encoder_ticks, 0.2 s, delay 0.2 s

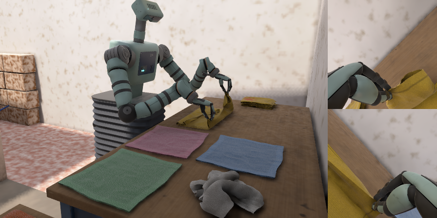R joints 30 27 -28 116 24 -90 71, 541 -144 856, 33 0 -94, 94 1 33, 1, tips 13 30 105, 18 44 106, 4 44 105. L joints 39 24 -18 120 45 -121 80, 541 169 936, 23 2 -97, -97 -11 -23, 0, tips 13 -33 105, 18 -45 106, 4 -41 105. Torso joints 220. Base. Camera 888 -1347 1214, -43 87 -25, 89 45 1
2390,2355,1726,3363,2318,1023,2856,1,13,30,105,18,44,106,4,44,105,2494,2320,1845,3410,2566,674,2958,0,13,-33,105,18,-45,106,4,-41,105,220,0,0,2048

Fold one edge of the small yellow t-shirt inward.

2355,2364,1706,3393,2250,1062,2870,0,13,33,104,18,42,105,4,42,105,2425,2334,1820,3496,2537,681,2967,0,13,-35,104,18,-44,105,4,-41,105,220,0,0,2048
